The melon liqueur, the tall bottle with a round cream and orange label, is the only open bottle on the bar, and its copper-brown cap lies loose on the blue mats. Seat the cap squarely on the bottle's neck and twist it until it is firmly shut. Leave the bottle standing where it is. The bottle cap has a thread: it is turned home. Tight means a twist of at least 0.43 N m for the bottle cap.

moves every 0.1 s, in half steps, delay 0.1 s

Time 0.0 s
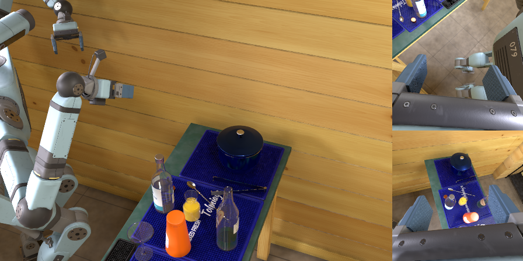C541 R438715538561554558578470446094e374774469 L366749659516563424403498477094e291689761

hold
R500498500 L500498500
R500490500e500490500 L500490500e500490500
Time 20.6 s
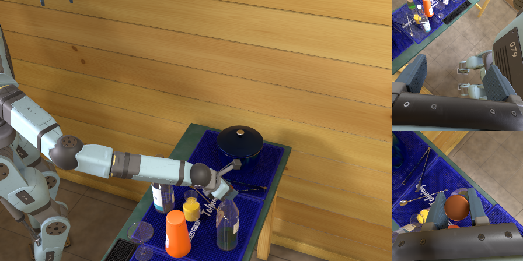C541 R523803511558576529544500410033e401741496 L365697659516563424403498477094e291637761

R504514494499556503500
R502514495499554503500
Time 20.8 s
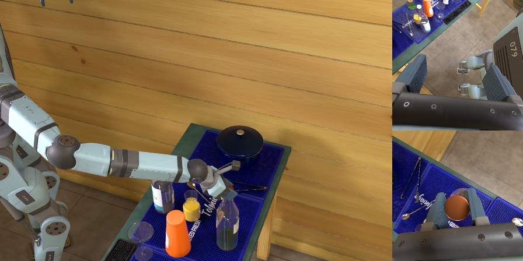C541 R523803510563576516524500403033e400737494 L365697659516563424403498477094e291637761

R502514495500554500500e507498506
R502514495501558502500e510510513
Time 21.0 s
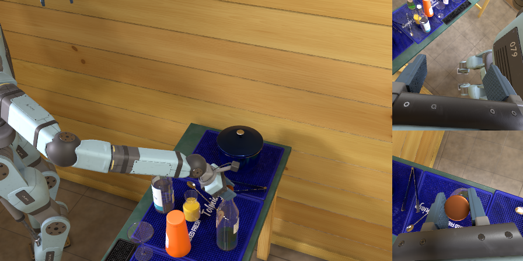C541 R523803510565576499499500400033e401735493 L365697659516563424403498477094e291637761

R500516494501566502500
R500516494501572502500
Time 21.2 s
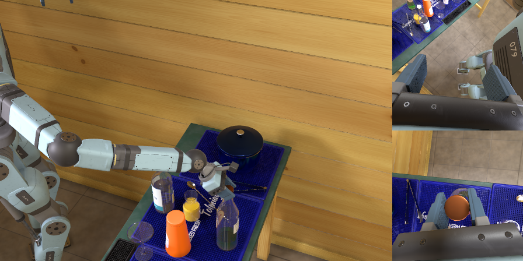C541 R523803509564576488481500402033e401735494 L365697659516563424403498477094e291637761

R500516494501574502500
R500516494501576502500e541508559
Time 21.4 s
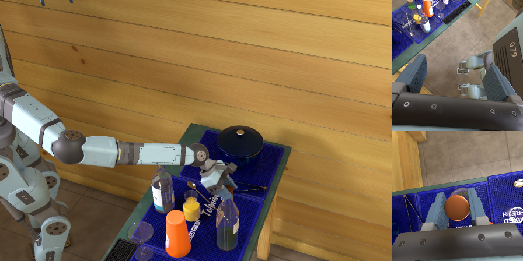C541 R523803509558576471456500410033e404736497 L365697659516563424403498477094e291637761

R498516494501576502500
R498516494501574502500
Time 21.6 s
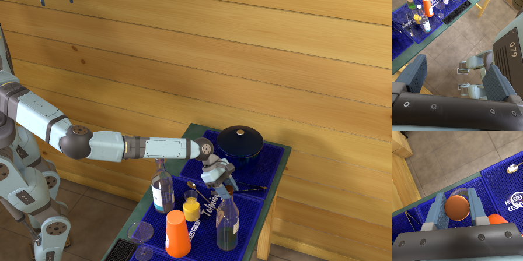C541 R523803508548576456432500426033e408737503 L365697659516563424403498477094e291637761

R496516495502574499500
R497514497502570499500
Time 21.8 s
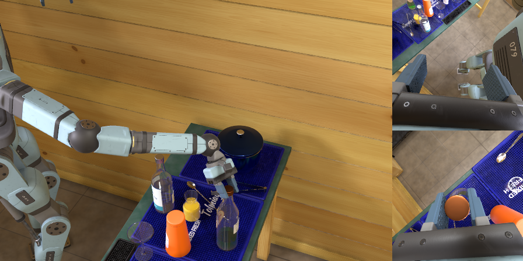C541 R522803507530576443411500454033e414739516 L365697659516563424403498477094e291637761

R497508499501556502500
R497506499500538500513
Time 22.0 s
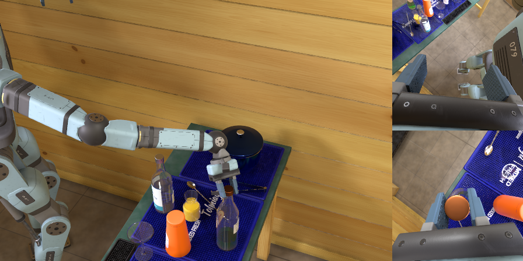C541 R521803507519576438405500470033e417740521 L365697659516563424403498477094e291637761

R497504499
hold
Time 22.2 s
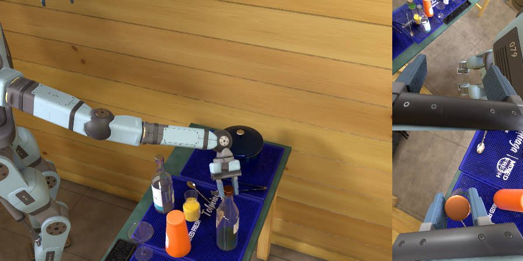C541 R521803507512576436402500481046e419740529 L366697659516563424403498477094e291637761

hold
R501498502502494499500
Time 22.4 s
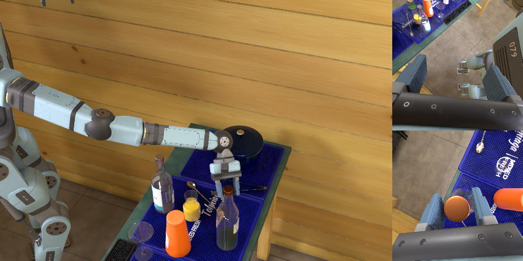C541 R521804507512576437402500481046e420741529 L366697659516563424403498477094e290637761

R503498503500476500500
R504498500500456500500
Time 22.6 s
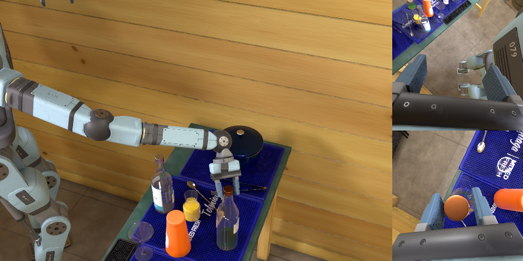C541 R521803508517576438404500474046e418740525 L366697659516563424403498477094e291637761

R504500500500440500500
R504500500500430500500
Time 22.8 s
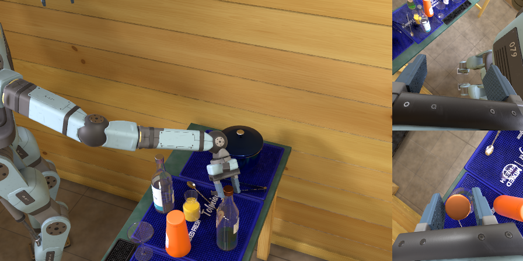C541 R522803508527576441409500459046e416739520 L366697659516563424403497477094e291637761

R503500503502426499500
R504500505502424499500
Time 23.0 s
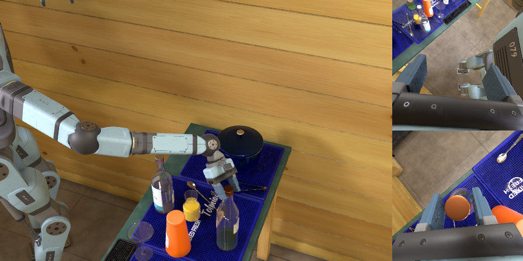C541 R522803508545576454428500431046e410737506 L365697658516563424403498477094e291637761

R505500507500424500500
R504500505500426500500
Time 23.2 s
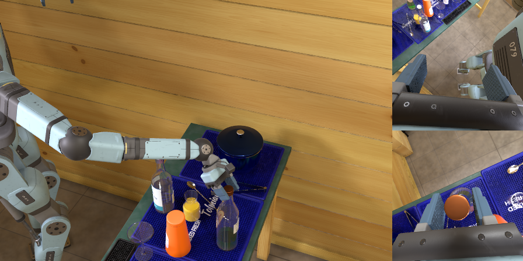C541 R523803509554576464445500417046e407736502 L365697659516563424403498477094e291637761

R502500506502426499500
R502498506502428499500
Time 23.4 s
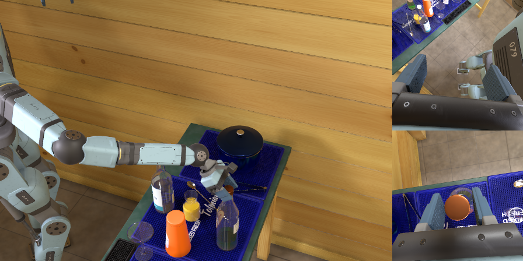C541 R523803509561577480470499405046e404735497 L366697659516563424403498477094e291637761

R501498504500434500500
R500500504500442500500
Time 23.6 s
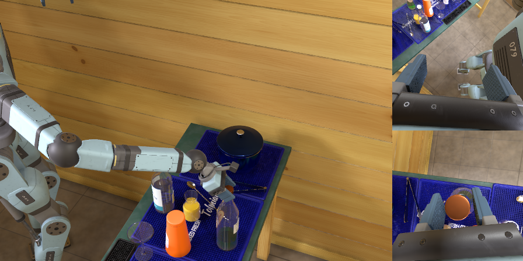C541 R523803510564577497496500400046e401735494 L365697659516563424403498477094e291637761

R501498504502450499500
R501500504502456499500
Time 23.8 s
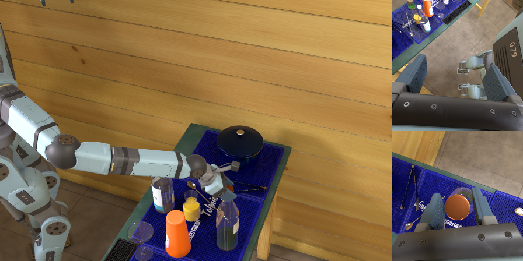C541 R523803510563577511517500401046e400735493 L366697659516563424403498477094e291637761

R500500504499470498500
hold
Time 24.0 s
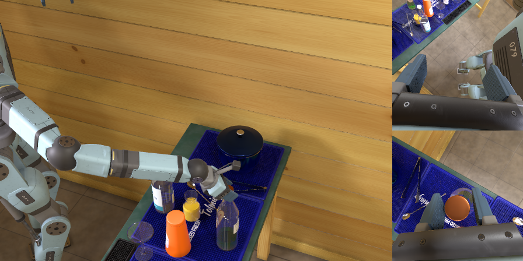C541 R523803511561577520531500405046e400737493 L366697659516563424403498477094e291637761

R500500500500496500500
hold
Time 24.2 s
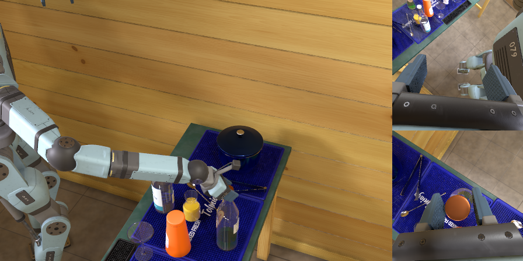C541 R523803511561576522534500406046e400738493 L366697659516563424403498477094e291637761

hold
R500500500500502500460
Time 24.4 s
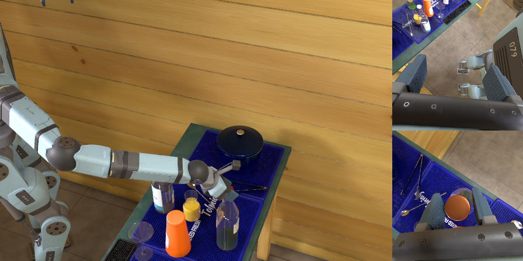C541 R523803511561576522535500406046e400738493 L366697659516563424403498477094e291637761

R500500500500502500460
R500500500500500500460
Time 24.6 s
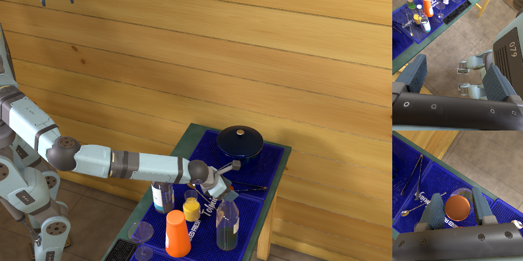C541 R523803511561576522534500406036e400738493 L366697659516563424403498477094e291637761

R500502500500500500490
R500506500500500500490
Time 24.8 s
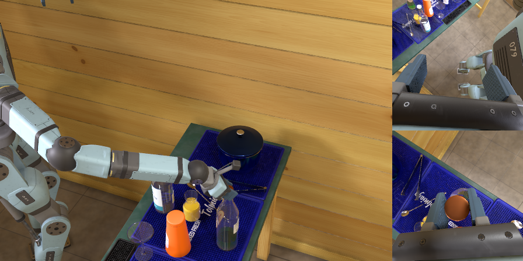C541 R523803511561576522534500406033e400738493 L366697659516563424403498477094e291637761

R500512500500500500490
R500518500
